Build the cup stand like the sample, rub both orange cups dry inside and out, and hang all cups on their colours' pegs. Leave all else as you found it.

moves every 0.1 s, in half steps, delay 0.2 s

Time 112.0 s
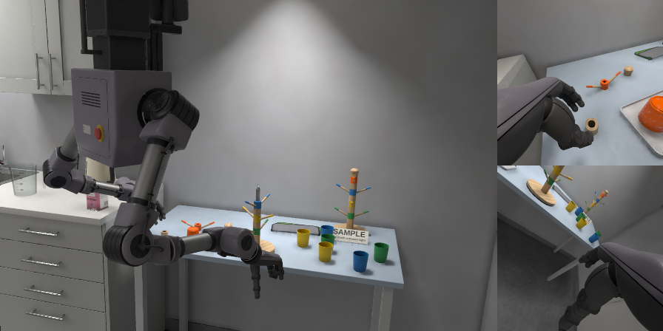C513 R515668559524597499557487581096t515488623i526605624m505606625r489540566l473537559e429609490 L400675717544589489475500403048t515485624i523422625m505422625r489460566l473463560e324605638

hold
hold
L502500499
hold
L502500499
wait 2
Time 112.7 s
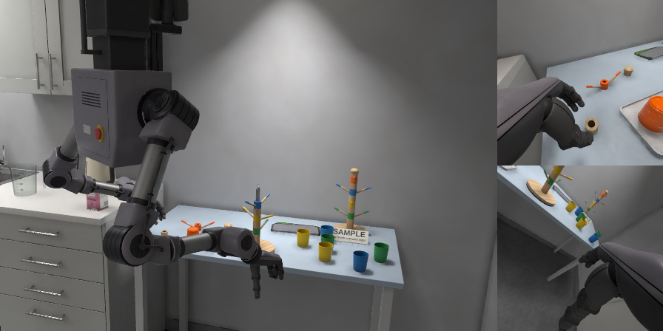C513 R515668559524597499557487581096t515488623i526605624m505606625r489540566l473537559e429609490 L400675717544589489476500403048t515485624i523422625m505422625r489460566l473463560e325605638

L506516501
L512532504
L519544504
L518548502
L516546502
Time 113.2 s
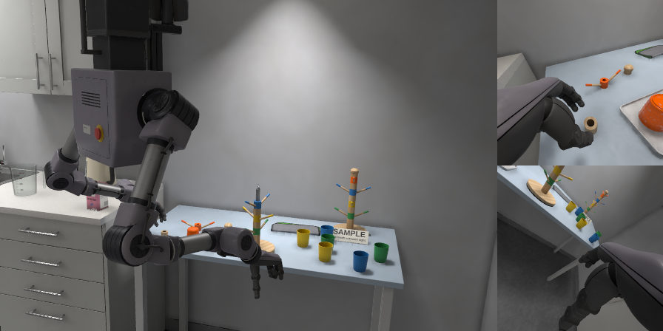C513 R515668559524597499557487581096t515488623i526605624m505606625r489540566l473537559e429609490 L402680717544589489475500403048t515485624i523422625m505422625r489460566l473463560e330609637

L513538501
L510526501
L504518499
L502508499
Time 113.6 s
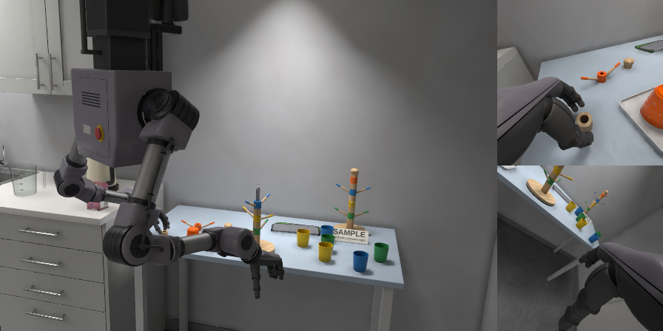C513 R515668559524597499557487581096t515488623i526605624m505606625r489540566l473537559e429609490 L405689718544589489475500403048t515485624i523422625m505422625r489460566l473463560e338613636

hold
hold
L500502500t500498500i500502500m500502500
L500504500t500495500i500505500m500505500
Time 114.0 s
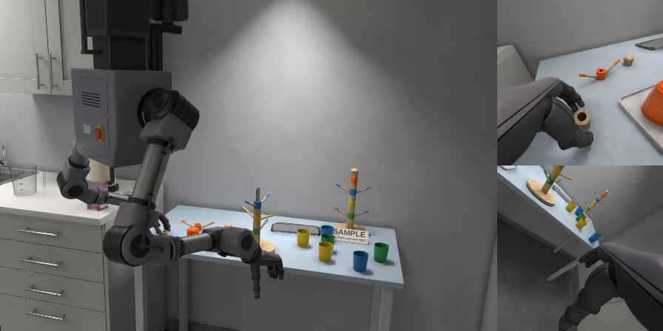C513 R515668559524597499557487581096t515488623i526605624m505606625r489540566l473537559e429609490 L405690718544589489476500403048t515485624i523422625m505422625r489460566l473463560e339614636

Lm500505500
L503504501t500495500i500505500m500505500
Lt500496500i500505500m500505500
L502504499t500496500i500505500m500505500
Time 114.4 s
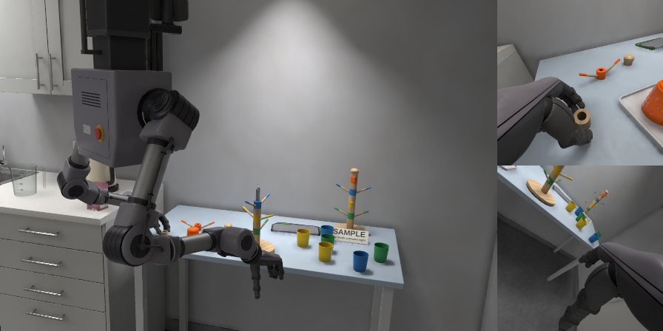C513 R515668559524597499557487581096t515488623i526605624m505606625r489540566l473537559e429609490 L405691718544589489476500403038t515480624i523427625m505427625r489460566l473463560e339614636

Lt500496500i500505500m500505500
Lt500496500i500505500m500505500
Lt500496500i500505500m500505500
Lt500501500i500505500m500501500
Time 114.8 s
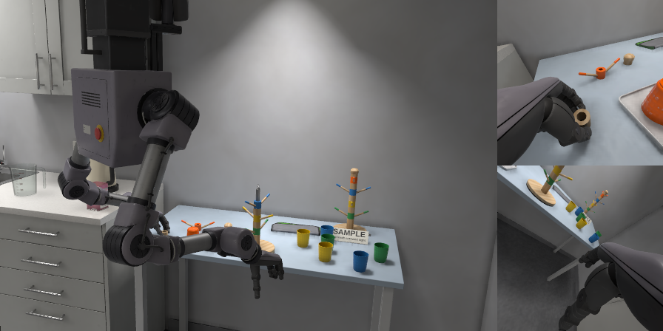C513 R515668559524597499557487581096t515488623i526605624m505606625r489540566l473537559e429609490 L405691718544589489476500403028t515476624i522433625m505433626r489460566l473463560e340614636

Lt500499500i500501500m500501500
Lt501493498i500502499m500503498r500500499l500500499
Lt501487498i500503499m500505498r500500497l500500498
Lt501486497i500505499m500506498l500500497
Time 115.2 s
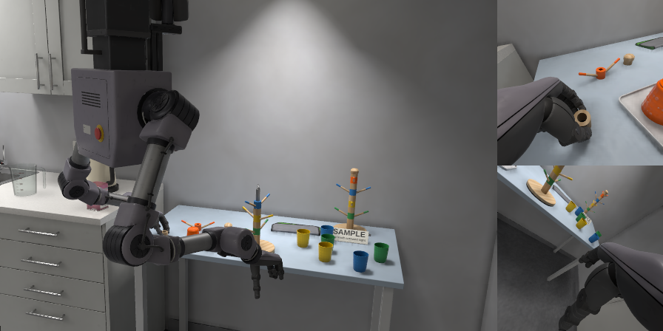C513 R515668559524597499557487581096t515488623i526605624m505606625r489540566l473537559e429609490 L406691718544589489476500403027t515477625i522435626m505434626r489460566l473463559e340614636

Lt501488497r500500497
Li499507498m500507498r500500497l500500498
Ll500500498
L500496500r500500497l500500498
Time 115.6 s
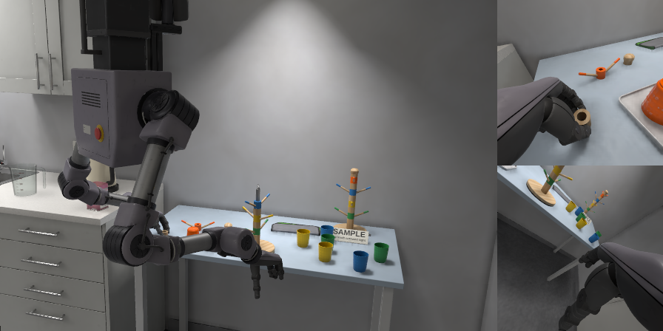C513 R515668559524597499557487581096t515488623i526605624m505606625r489540566l473537559e429609490 L406691718544589489476500403025t515474624i522434626m505434625r489460562l473463557e340614636

L507474500498502501500
L516450499i500505499m500506498r500499497l500499498
L532432498498504501500
L552428495497506502500
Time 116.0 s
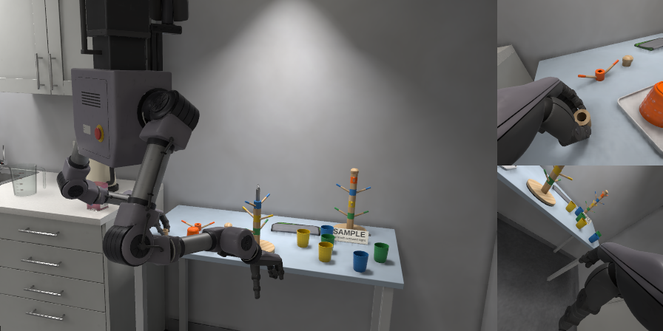C513 R515668559524597499557487581096t515488623i526605624m505606625r489540566l473537559e429609490 L407686718544589488475500403025t515475624i522435625m505435625r489460559l473462554e338613636

L577428493494510502500r500499498l500499498
L596430490491512501500
L604434487492516503500
L608432487492518503500
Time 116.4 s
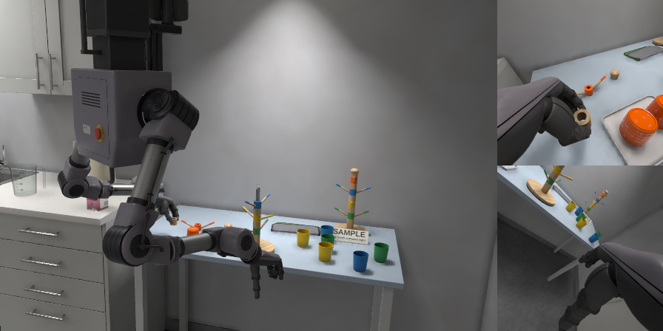C513 R515668559524597499557487581096t515488623i526605624m505606625r489540566l473537559e429609490 L421672716542589482469496405025t515475624i522435626m505435625r488458556l473461552e342615638

L606432486494522502500r500499500l500499499
L604432487494524502500
L603432486494526502500
L606430483494530499500
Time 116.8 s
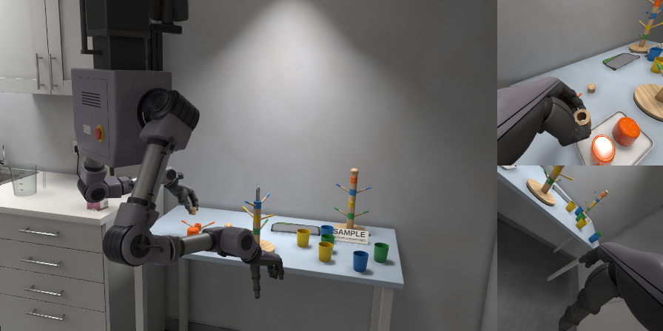C513 R515668559524597499557487581096t515488623i526605624m505606625r489540566l473537559e429609490 L443658713537589473456491411025t515475624i522435626m505435625r488457556l472460551e361619642

L602430481496534498500
L601430480499536498500
L603428478499538498500
L601430475501538497500
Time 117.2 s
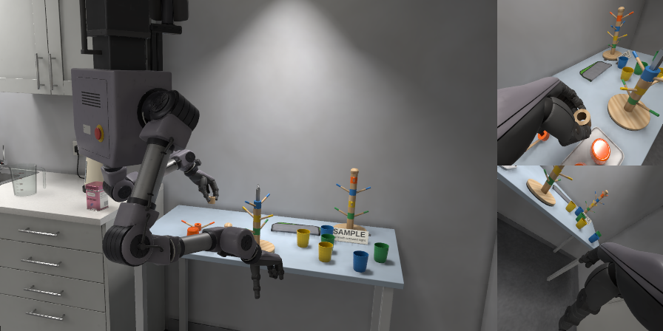C513 R515668559524597499557487581096t515488623i526605624m505606625r489540566l473537559e429609490 L465643708529588462436489424025t515475624i522435626m505435625r488457556l472460551e384618647

L601426472501542494500
L600428471503544493500
L599426469505544492500
L595428467506546491500
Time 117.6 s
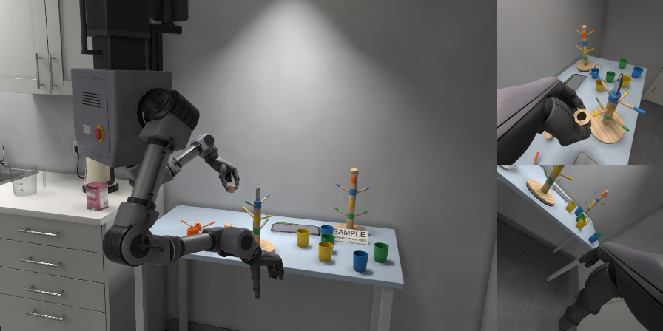C513 R515668559524597499557487581096t515488623i526605624m505606625r489540566l473537559e429609490 L485628703520588456416492446025t515475624i522435626m505435625r488457556l472460551e406610652

L582436468506540491500
L570444471506536494500
L548462478504524495500
L527478487502514496500
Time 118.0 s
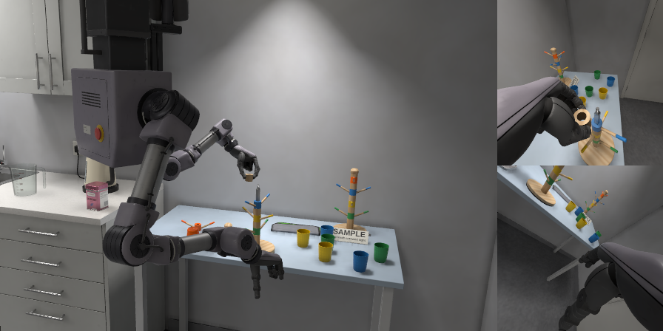C513 R515668559524597499557487581096t515488623i526605624m505606625r489540566l473537559e429609490 L502615696511589455404499473025t515475624i522435626m505435625r488457556l472460551e423598655

L513490491501508497500
L506494498
hold
hold
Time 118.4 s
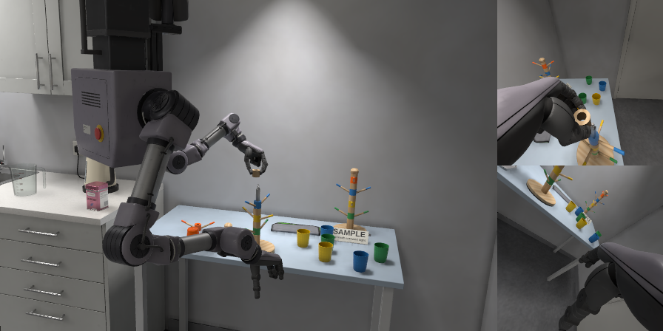C513 R515668559524597499557487581096t515488623i526605624m505606625r489540566l473537559e429609490 L506611694509589455402501481025t515475624i522435626m505435625r488457556l472460551e427594656

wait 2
L505508490
L507518478
L509526473
L509530477501500502500
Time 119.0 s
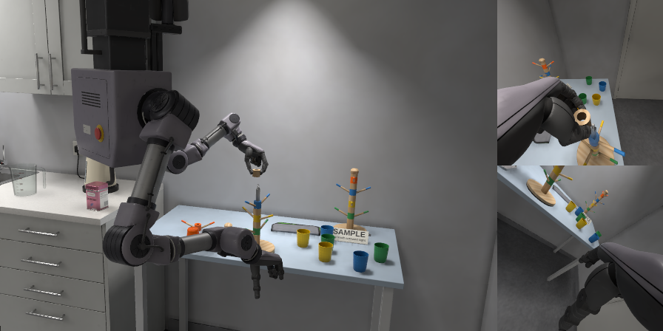C513 R515668559524597499557487581096t515488623i526605624m505606625r489540566l473537559e429609490 L507612693510589455402501480025t515475624i522435626m505435625r488457556l472460551e427595654

L507532486
L503532493
L499532498
L500530500
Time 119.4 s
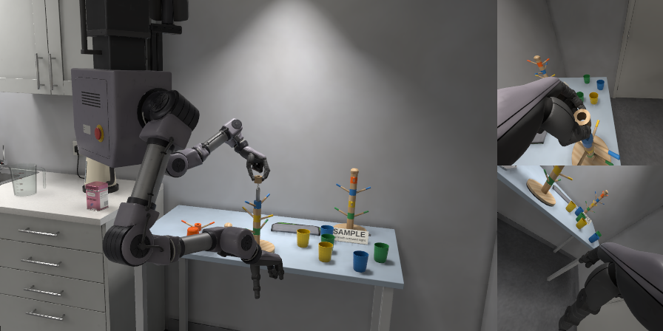C513 R515668559524597499557487581096t515488623i526605624m505606625r489540566l473537559e429609490 L509619689509589456402500480025t515475624i522435626m505435625r488457556l472460551e427597650

L500530500
L500528500t500489498i500506498
L498520501
L500514500
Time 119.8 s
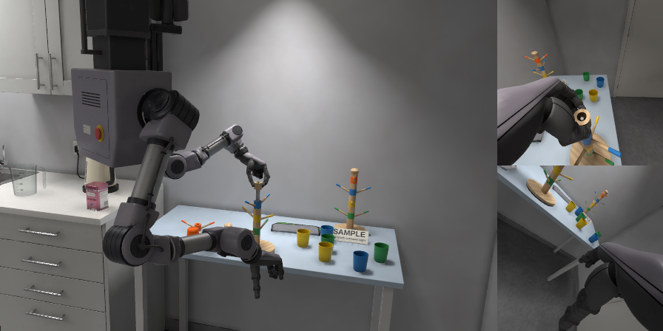C513 R515668559524597499557487581096t515488623i526605624m505606625r489540566l473537559e429609490 L509625689509589456402500480025t515475624i522435626m505435625r488457556l472460551e426598650

hold
hold
hold
L500516500
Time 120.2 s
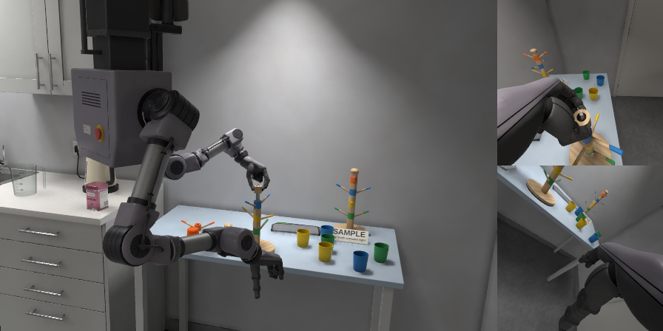C513 R515668559524597499557487581096t515488623i526605624m505606625r489540566l473537559e429609490 L509627689509589456402500480025t514475624i522435625m505435625r488457556l472460551e426599650

L500534500
L497540499
L498534501
L500524500
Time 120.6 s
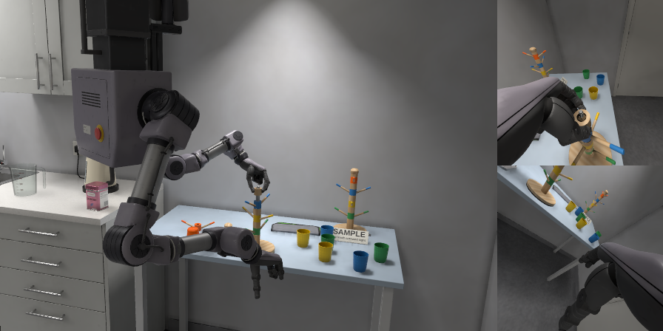C513 R515668559524597499557487581096t515488623i526605624m505606625r489540566l473537559e429609490 L509632689509589456402500480025t514475624i522435625m505435625r488457556l472460551e425599649

L500516500
hold
hold
hold
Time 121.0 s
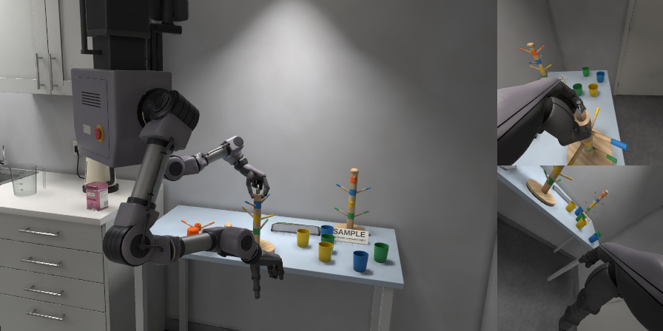C513 R515668559524597499557487581096t515488623i526605624m505606625r489540566l473537559e429609490 L509636689509589456402500480025t514475624i522435625m505435625r488457556l472460551e425600649

Lt501494499i500503499m500503499
Lt500501500i500501500m500501500
Li500499500m500499500
Lt500501500
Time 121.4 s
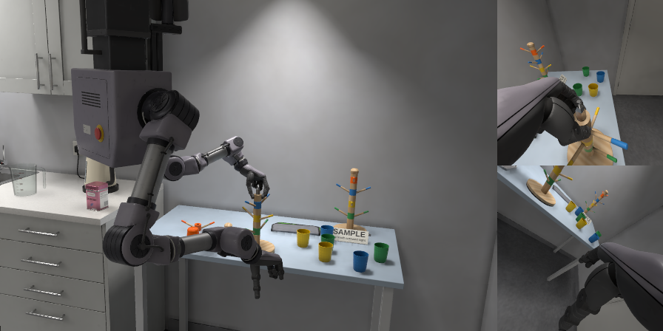C513 R515668559524597499557487581096t515488623i526605624m505606625r489540566l473537559e429609490 L509636689509589456402500480025t514475624i522435625m505435626r488457556l472460551e425600649

Li500499500m500499500
Lt500501500i500499500m500499500
Lt500505500i501495500m500494500
Lt500508500i501491500m500490500r500502504l500501504
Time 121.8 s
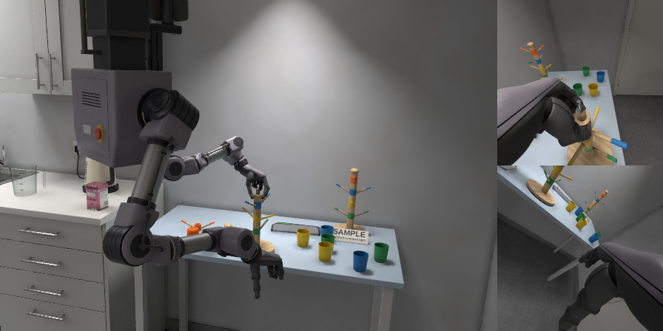C513 R515668559524597499557487581096t515488623i526605624m505606625r489540566l473537559e429609490 L509636689509589456402500480029t514477625i522433625m505433626r488457556l472460551e425600649

Lt501508500i501489500m500489500r500503506
Lt501504500m500493500r500502507l500501505
Lr500501506l500501504
Lr500500504l500501504
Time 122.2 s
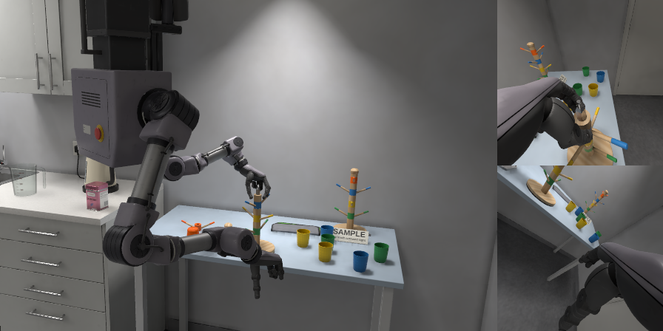C513 R515668559524597499557487581096t515488623i526605624m505606625r489540566l473537559e429609490 L509636689509589456402500480046t515484625i523424625m505423626r489460560l473461554e425600649

Ll500501503
Lr500500501
L498496508r500500501
L495486522
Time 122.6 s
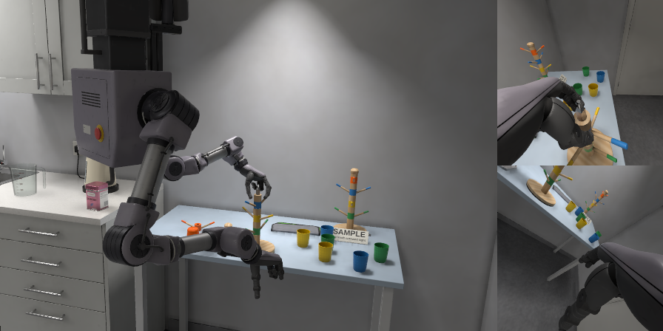C513 R515668559524597499557487581096t515488623i526605624m505606625r489540566l473537559e429609490 L509636689509589456402500480048t515485625i523422625m505421626r489460565l473462559e425600649

L485482539500496500500
L472486552500492500500
L456504560498484501500
L439522568496476501500
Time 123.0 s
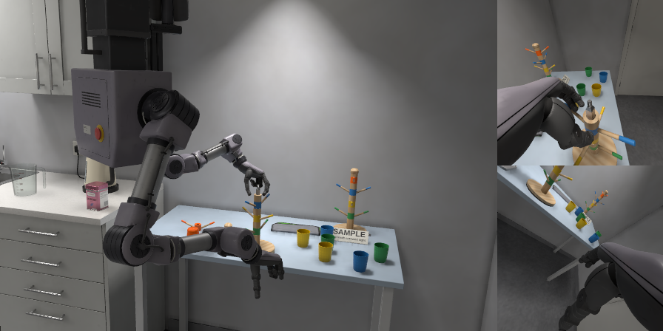C513 R515668559524597499557487581096t515488623i526605624m505606625r489540566l473537559e429609490 L506633696510589456403500478048t515485625i523422625m505421626r489460566l473462559e423598654

L424540571495470503500
L413550571495464503500
L407556570497460502500
L402558569498460501500
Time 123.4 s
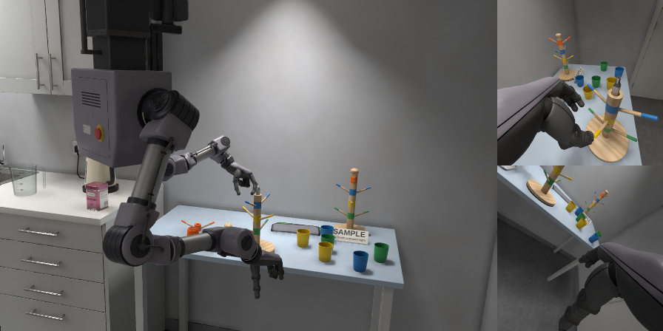C513 R515668559524597499557487581096t515488623i526605624m505606625r489540566l473537559e429609490 L491640710518588456409497458048t515485625i523422625m505421626r489460566l473462559e410603660

L402556566498462501500
L401556564498462501500
L397558562501460502500
L400558555503462501500
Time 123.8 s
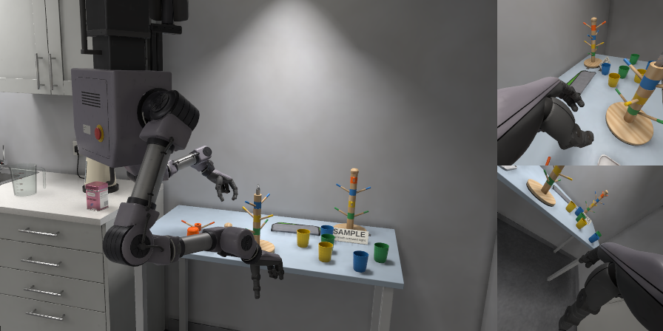C513 R515668559524597499557487581096t515488623i526605624m505606625r489540566l473537559e429609490 L471652725529587461425496434048t515485625i523422625m505421626r489460566l473462559e392609662

L401562553504466499500
L400564551504468499500
L405560545504472499500
L414556537506476501500
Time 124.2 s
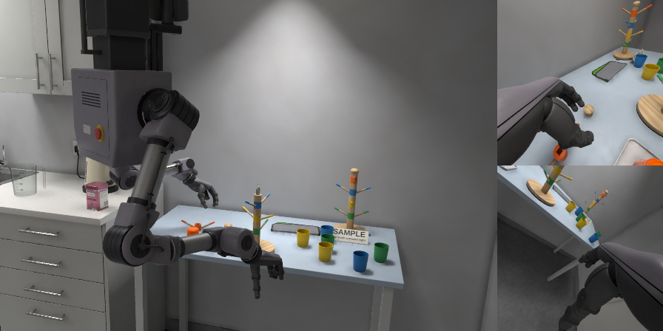C513 R515668559524597499557487581096t515488623i526605624m505606625r489540566l473537559e429609490 L451664736538588471443497418048t515485625i523422625m505421626r489460566l473462559e376612661

L434544526506482501500
L458528516504488499500
L475516509503494501500
L488508503501496502500
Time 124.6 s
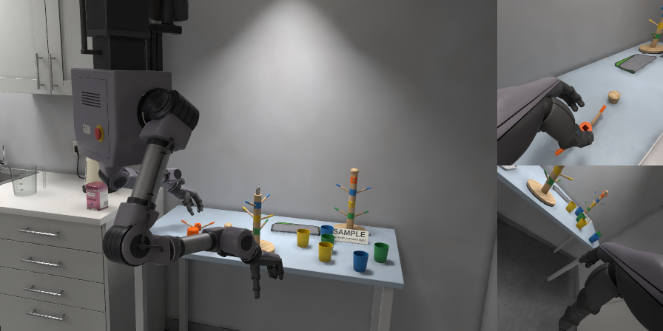C513 R515668559524597499557487581096t515488623i526605624m505606625r489540566l473537559e429609490 L436674743541589479455500411048t515485625i523422625m505421626r489460566l473462559e368612661

L498504501
hold
hold
hold
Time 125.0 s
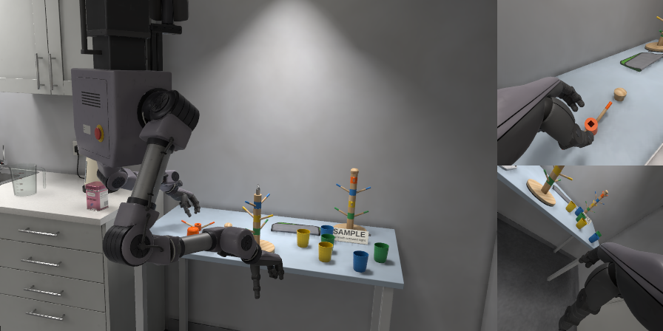C513 R515668559524597499557487581096t515488623i526605624m505606625r489540566l473537559e429609490 L435675743541589480457500410048t515485625i523422625m505421626r489460566l473462559e368612661

L504514499
L512532500
L517544501
L518548502
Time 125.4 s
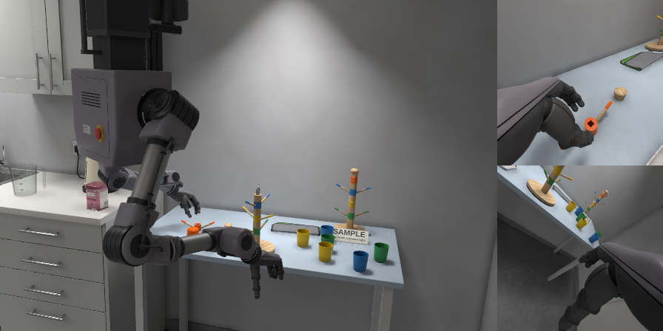C513 R515668559524597499557487581096t515488623i526605624m505606625r489540566l473537559e429609490 L436678743541589480457500410048t515485625i523422625m505421626r489460566l473462559e370612661

L516544499
L512538497
L508528497
L504518499
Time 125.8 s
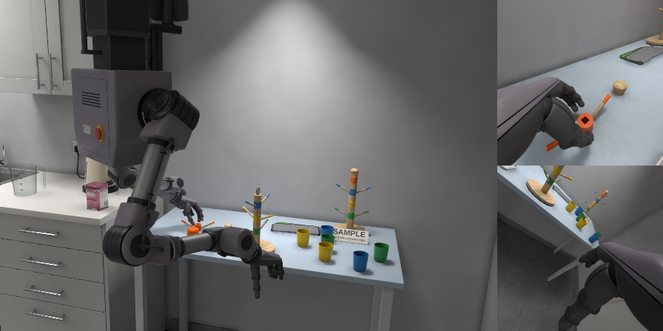C513 R515668559524597499557487581096t515488623i526605624m505606625r489540566l473537559e429609490 L439687743541589480457500410048t515485625i523422625m505421626r489460566l473462559e379610663

L501508502
L500502500
hold
hold
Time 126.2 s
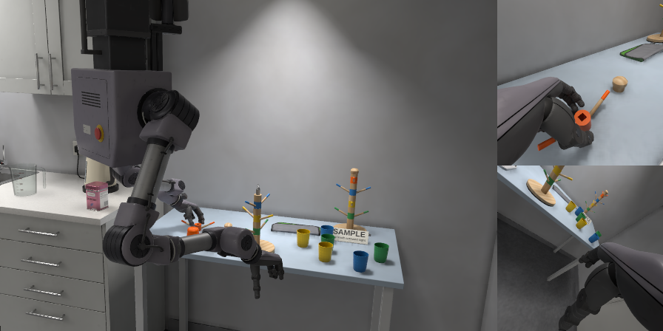C513 R515668559524597499557487581096t515488623i526605624m505606625r489540566l473537559e429609490 L440689743541589480457500410048t515485625i523422625m505421626r489460566l473462559e381609664

L500502500t500498500i500502500m500503500
Lt500495500i500505500m500506500
L502504499t500495500
L502504499t500495500i500505500m500506500
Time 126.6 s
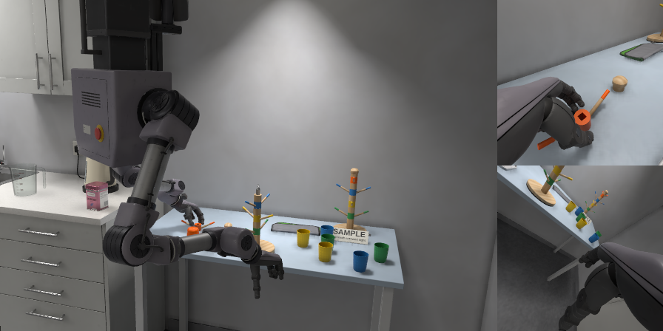C513 R515668559524597499557487581096t515488623i526605624m505606625r489540566l473537559e429609490 L440690743541589480457500410045t515483625i523423625m505424626r489460566l473462559e381609664

L502504499t500496500i500505500m500506500
L501504502t500496500i500505500m500506500
Lt500496500i500505500m500506500
L500500500t500495500i500505500m500506500
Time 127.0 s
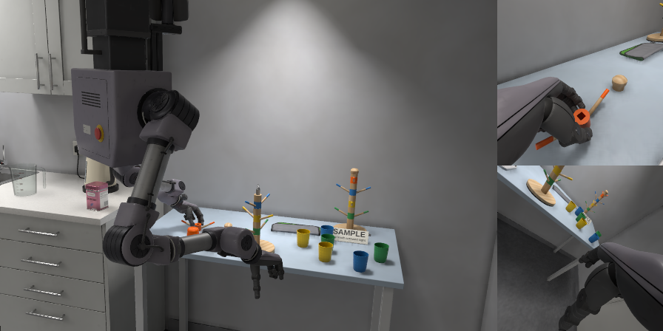C513 R515668559524597499557487581096t515488623i526605624m505606625r489540566l473537559e429609490 L440691743541589480457500410032t515478625i523430625m505431626r489460566l473462559e382609665

Lt499500500i500505500m500501499
Li500505500
Lt500496499i500501500m500504499
Lt501490498i500501499m500506499r500500499l500500499
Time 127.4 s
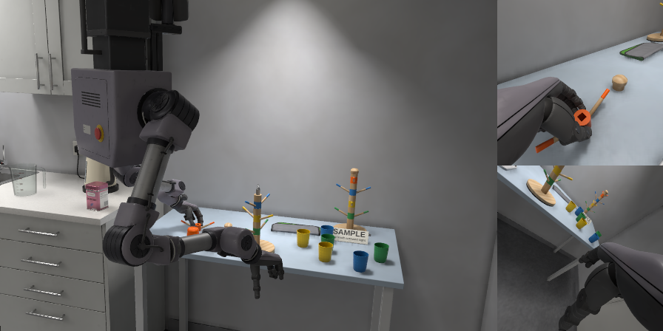C513 R515668559524597499557487581096t515488623i526605624m505606625r489540566l473537559e429609490 L440691743541589480457500410029t515478625i522435626m505434625r489460566l473462559e382609665

Lr500500497l500500497
Lt501489498i500502499
Li500503499m500506498r500500497
Lt501490498r500500497l500500498
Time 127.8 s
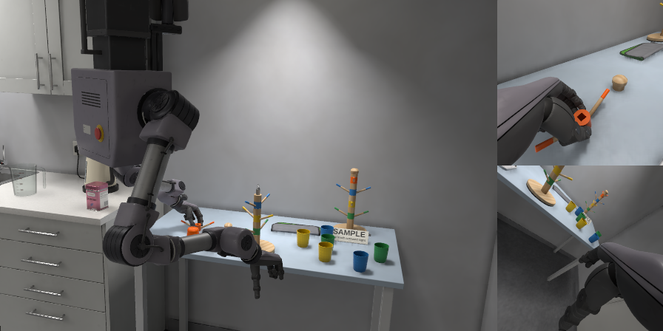C513 R515668559524597499557487581096t515488623i526605624m505606625r489540566l473537559e429609490 L440691743541589480457500410026t515476624i522434625m505435626r489460563l473462556e382609665

Ll500500498
L502496499r500500497l500500498
L503474498r500500497l500499498
L507446493
L515422486499504498500r500499498l500499498
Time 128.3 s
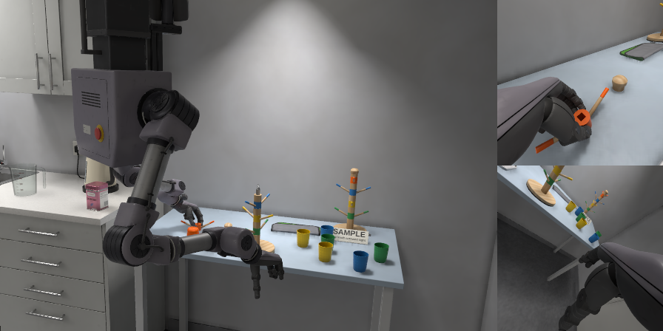C513 R515668559524597499557487581096t515488623i526605624m505606625r489540566l473537559e429609490 L440689743541589480457500410026t515476624i522434625m505435626r489460560l473462554e381610663

L525410476t501489498i500504499m500507497r500499498l500499498
L537400469497506499500t501488497
L544398457t501487497i500505499m500508497r500499499l500499499
L546398453r500499499
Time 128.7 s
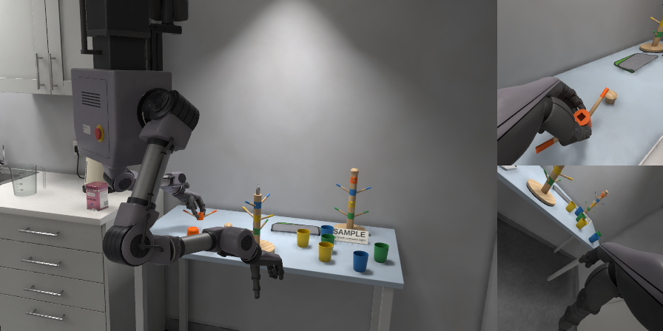C513 R515668559524597499557487581096t515488623i526605624m505606625r489540566l473537559e429609490 L445671738540589479455499411026t515476624i522434625m505435626r488459557l472461552e373614658

L544400450500500500500
L538408456500498500500r500499499
L531426463500496500500
L521446474
